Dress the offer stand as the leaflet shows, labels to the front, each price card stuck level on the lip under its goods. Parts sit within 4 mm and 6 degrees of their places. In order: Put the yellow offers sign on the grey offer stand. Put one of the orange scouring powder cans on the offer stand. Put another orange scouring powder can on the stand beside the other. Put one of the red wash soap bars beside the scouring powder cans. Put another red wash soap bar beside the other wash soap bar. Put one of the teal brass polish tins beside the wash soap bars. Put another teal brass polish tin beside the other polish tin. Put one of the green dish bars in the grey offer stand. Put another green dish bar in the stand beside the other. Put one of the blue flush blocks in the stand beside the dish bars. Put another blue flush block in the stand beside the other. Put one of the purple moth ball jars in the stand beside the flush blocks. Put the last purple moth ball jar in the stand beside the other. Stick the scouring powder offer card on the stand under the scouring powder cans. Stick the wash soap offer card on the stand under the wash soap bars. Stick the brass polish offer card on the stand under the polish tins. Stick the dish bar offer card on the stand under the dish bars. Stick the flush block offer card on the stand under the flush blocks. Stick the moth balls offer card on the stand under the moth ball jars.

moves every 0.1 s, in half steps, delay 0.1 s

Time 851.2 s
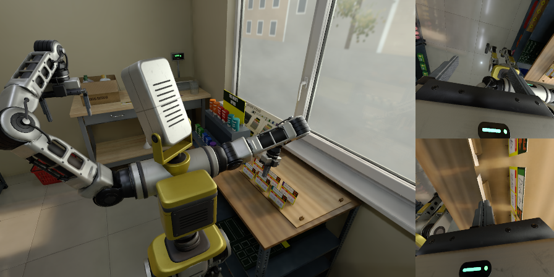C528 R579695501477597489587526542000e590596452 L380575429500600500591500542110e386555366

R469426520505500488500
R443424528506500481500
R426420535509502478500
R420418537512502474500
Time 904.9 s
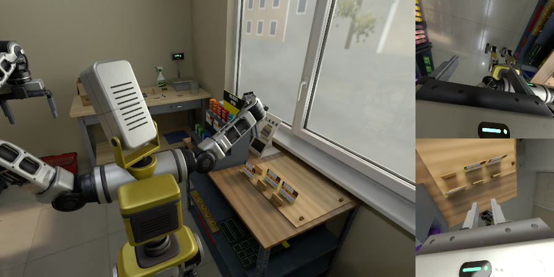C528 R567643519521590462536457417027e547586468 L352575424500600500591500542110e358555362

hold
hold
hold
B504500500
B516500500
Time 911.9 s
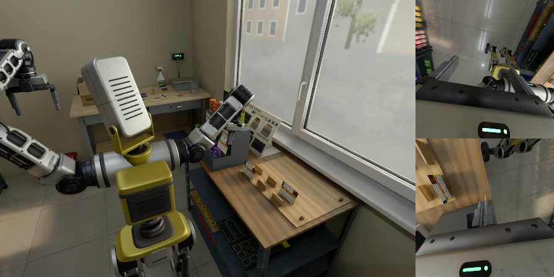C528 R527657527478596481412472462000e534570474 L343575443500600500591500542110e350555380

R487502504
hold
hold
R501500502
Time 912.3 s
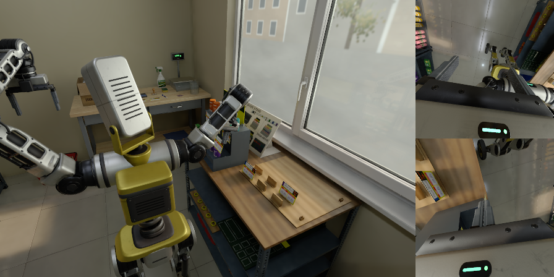C528 R522657529477595481412471463000e533570476 L343575443500600500591500542110e350555380

hold
hold
B506500500
B515500500
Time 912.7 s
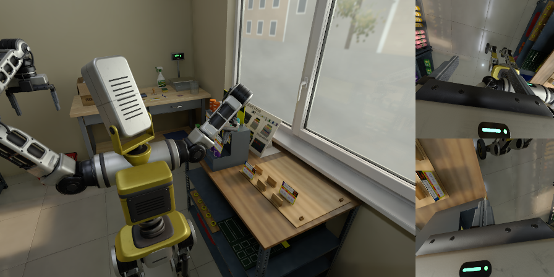C528 R522657529476595482412471463000e533570476 L343575443500600500591500542110e350555380

B526500500
B536500500
B545500500
B552500500
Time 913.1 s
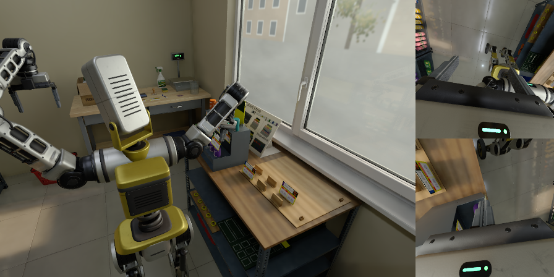C528 R518657538476595482412471463000e529570485 L339575452500600501591500542110e345555390

B558500501
B563500501
B566500500
B567500500
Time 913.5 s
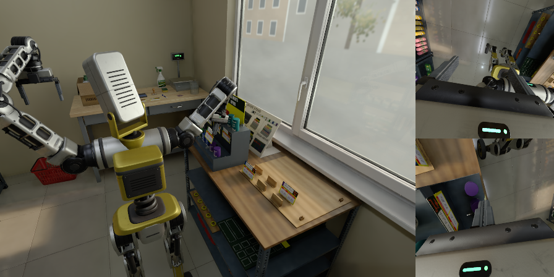C528 R508657561476595482412471463000e519570508 L328575475500600500591500542110e335555412

B567500500
B565500501
B562500501
B557500500
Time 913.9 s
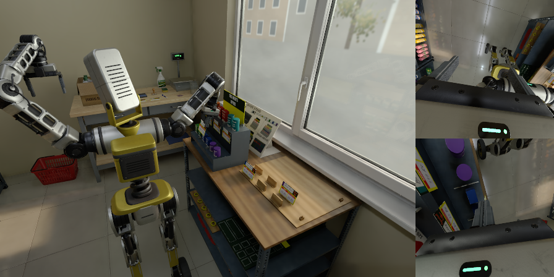C528 R495657587476595482412471463000e506570534 L316575501500600500591500542110e323555439

B551500500
B543500500
B534500500
B524500500
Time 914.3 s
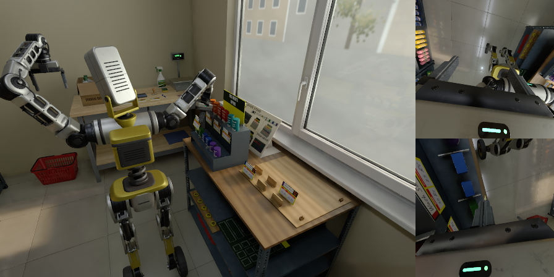C528 R485657608476595481412471463000e497570555 L306575522500600500591500542110e313555459

B514500500
hold
hold
R502516495 B500500500
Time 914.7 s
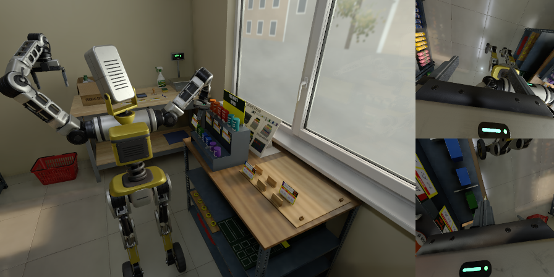C528 R482657615476595481412471463000e494570562 L303575529500600500591500542110e310555466

R502536495
R496560493
R490576489502500499500
R479580486
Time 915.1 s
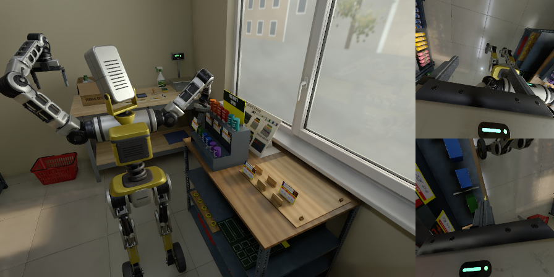C528 R482665613476595481412471463000e495572563 L303575528500600500591500542110e310555465

R471576487503500496500
R470572488505500491500
R472568489505500487500
R481560494508500480500e451494551
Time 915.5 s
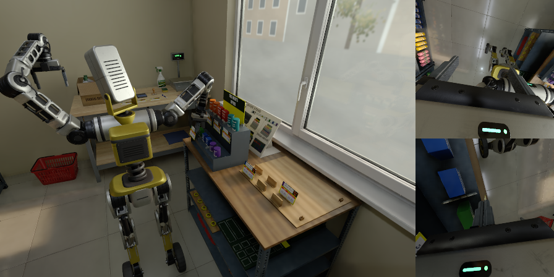C528 R477682610479596483411474462000e495577570 L303575528500600500591500542110e310555466

R489554496510500475500e433486558
R493546499512500474500
R496536500510500479500
R499520498505500488500
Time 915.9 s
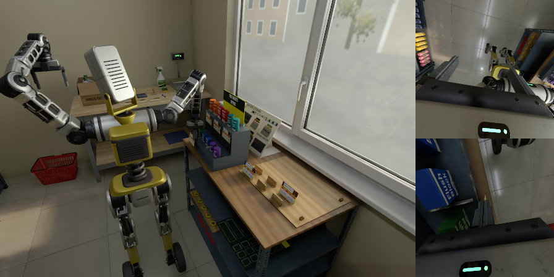C528 R474694609496599490408492461000e482576582 L303575528500600500591500542110e310555466

hold
hold
hold
hold
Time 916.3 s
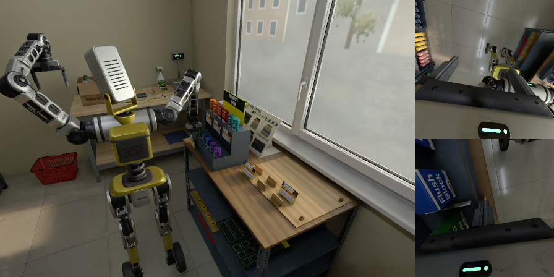C528 R474697609501600492408498461000e477576585 L303575528500600500591500542110e310555466

R498500501500514500500
R496500502502528499500
R497500504501536497500
R496500502499540498500
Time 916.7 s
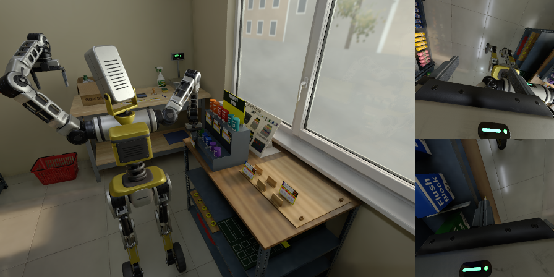C528 R473697609501600492404499471000e475575586 L303575528500600500591500542110e310555466

R497500504500538500500
R500500504502534499500
R503500505502526499500
R504500504500520500500
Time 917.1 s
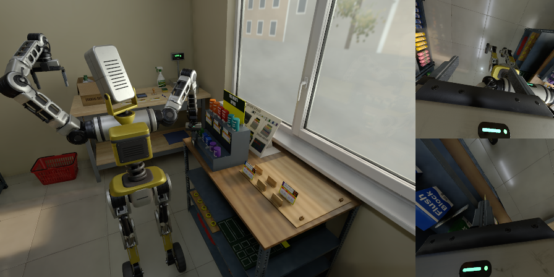C528 R473697610500600493400500499000e469575588 L303575528500600500591500542110e310555466

hold
R504500503
hold
hold
R501500502
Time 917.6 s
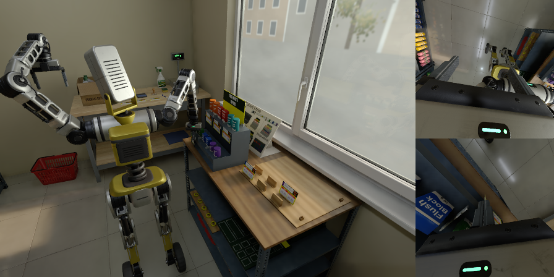C528 R473697610499600493400499507000e468575589 L303575528500600500591500542110e310555466

R500500500
R497500499
R495500498
hold
hold
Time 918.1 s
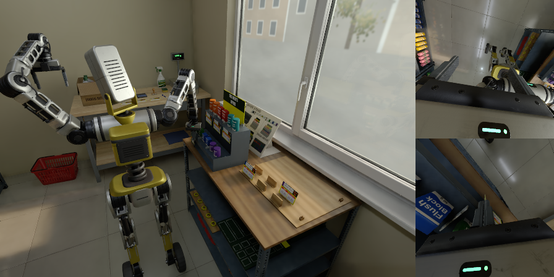C528 R473697610499600493400500508000e467575589 L303575528500600500591500542110e310555466

R496500497500500500510
R496500497500500500509
hold
R499494498
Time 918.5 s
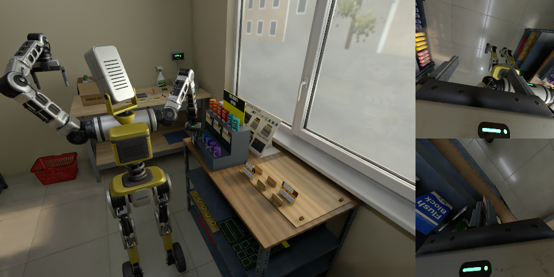C528 R472697611500600493400500508008e466574589 L303575528500600500591500542110e310555466

R499486498
R499480498499500503500
R500484500
R503492501
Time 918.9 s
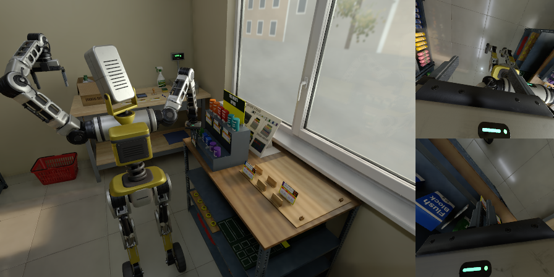C528 R472694610498600492400499508008e467573588 L303575528500600500591500542110e310555466

hold
R500500500
hold
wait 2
R504482503500490509500
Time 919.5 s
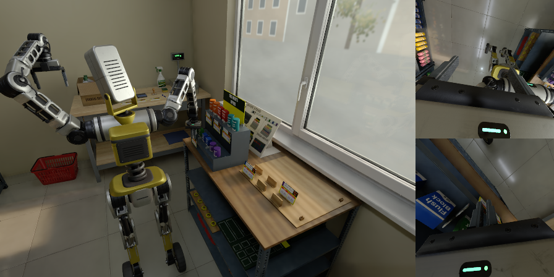C528 R473693610498600492400499508008e467572587 L303575528500600500591500542110e310555466

R511462504501478520500
R518442505498468528500
R525428505497462530500
R529422508497464521500
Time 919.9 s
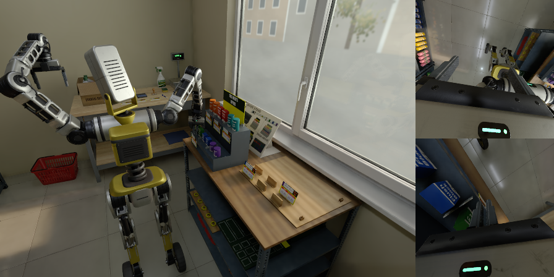C528 R475684611484598490402483490008e478570579 L303575528500600500591500542110e310555466

R531420509499468507519
R533418508500470500500
R535420498500474500500e514482455
R545428460498484501500e533484426
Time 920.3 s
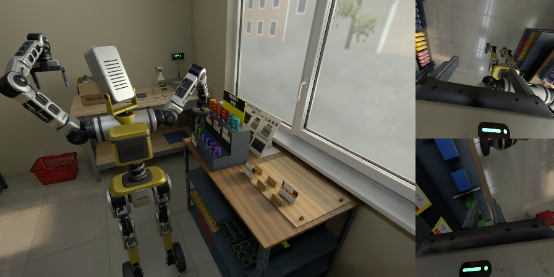C528 R482666613481597486408477467027e484566568 L303575528500600500591500542110e310555466

R554438420498492501500e547488392
R557444398500496500500e552498370
R557446394498496501500e550514362
R557448398e543530365
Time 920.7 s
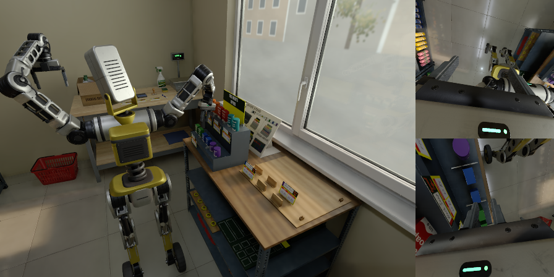C528 R494652596481597484411477461027e493563546 L303575528500600500591500542110e310555466

R552454407497498499500e532540379
R539466430e519534412
R524478455e513530445
R512490479e509520473
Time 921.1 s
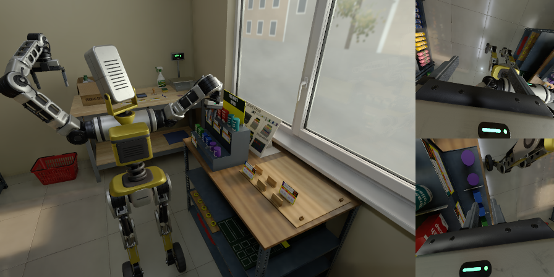C528 R504643578481597484412476460027e500570520 L303575528500600500591500542110e310555466

hold
hold
hold
hold
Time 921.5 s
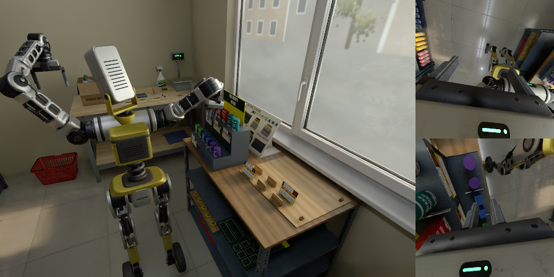C528 R505643577482597483412476460027e501573517 L303575528500600500591500542110e310555466

hold
R499500503
hold
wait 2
B496500500
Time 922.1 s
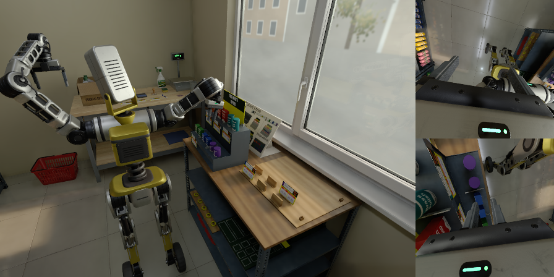C528 R504643577482597483412476460027e501573517 L303575528500600500591500542110e310555466

B485500500
B469500500
B456500499
B447500499
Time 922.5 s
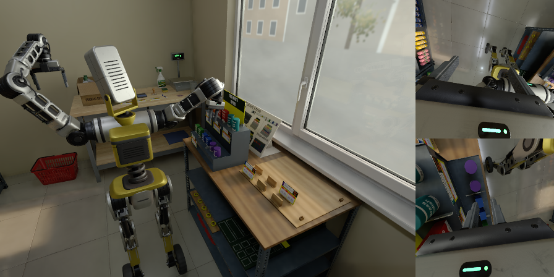C528 R507643572482597482411476460027e504573512 L306575524500600500591500542110e313555460

B445500499
B449500499
B458500499
B472500500
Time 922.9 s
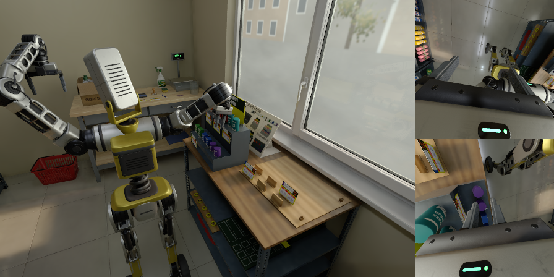C528 R517643550482597483411476460027e514573490 L316575502500600500591500542110e322555439

B488500500
hold
hold
hold
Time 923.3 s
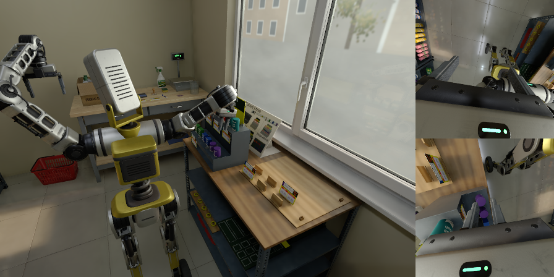C528 R520643543481597483411476460027e517573483 L319575495500600501591500542110e326555432

hold
hold
hold
R511510495e513518494
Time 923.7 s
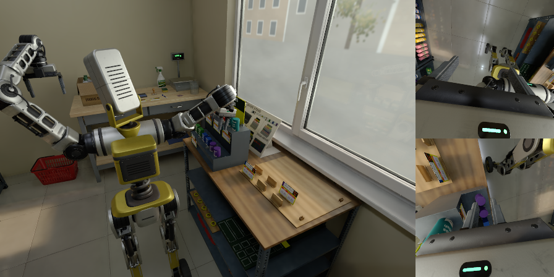C528 R520643543482597483411476460027e517573484 L319575495500600500591500542110e325555433

R527524487e521534488
R550542480e521536488
R569558473500498500500e519532493
R581570465e521532497
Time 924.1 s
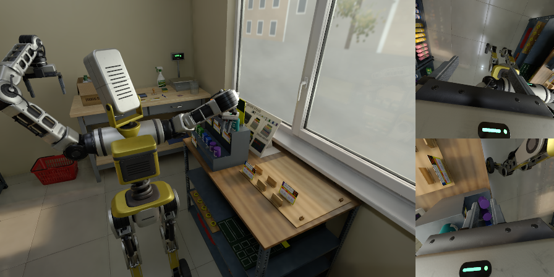C528 R526648541481597483411476460027e520578482 L319575495500600500591500542110e325555433

R588576461498498501500e522536500
R591578459e521534512
R592578461500498500500e520534519
R591578462500498500500e523542520
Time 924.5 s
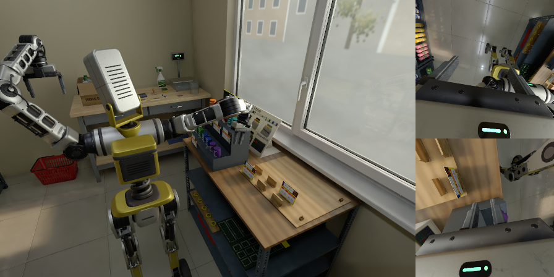C528 R545664533480596482412475459027e525586482 L319575495500600500591500542110e325555433

R591576462500498500500e526552521
R587572464
R577566466499498498500
R556548477
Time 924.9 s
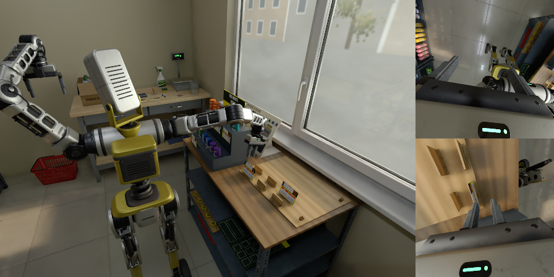C528 R564680524479596482413474458027e530597487 L319575495500600500591500542110e325555433

R536530487
R519514493
hold
hold
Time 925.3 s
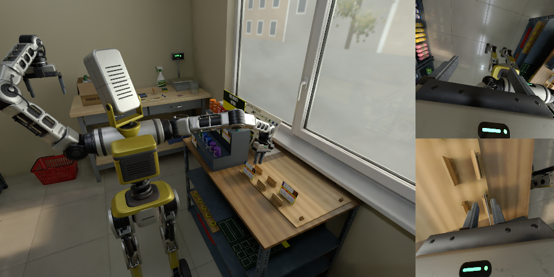C528 R573688520480596481413474458027e533603491 L319575495500600500591500542110e325555433

hold
R497512499
R496526496
R492538493
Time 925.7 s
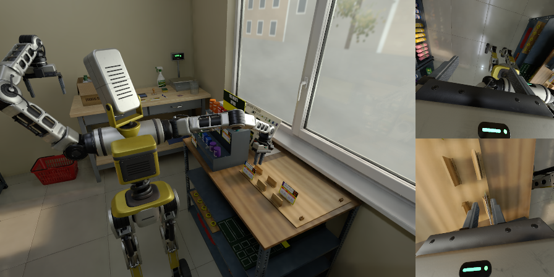C528 R572690520480596481413474458027e533604491 L319575495500600500591500542110e325555433

R492542493
R493538495
R495530494e503518496
R496516497
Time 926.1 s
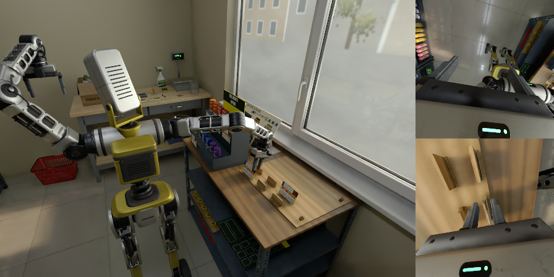C528 R571698519480596481413474458027e533607491 L319575495500600500591500542110e325555433

hold
R500500500
hold
R500500500501500502473
hold
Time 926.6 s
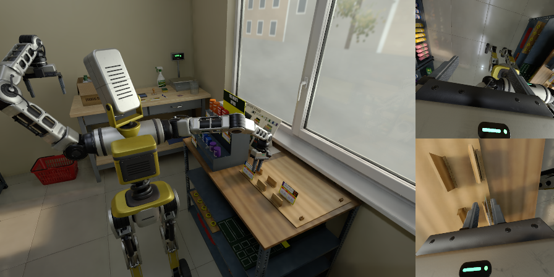C528 R571699519480596482413474458027e533608491 L319575495500600500591500542110e325555433

hold
hold
R500496500
R503482501
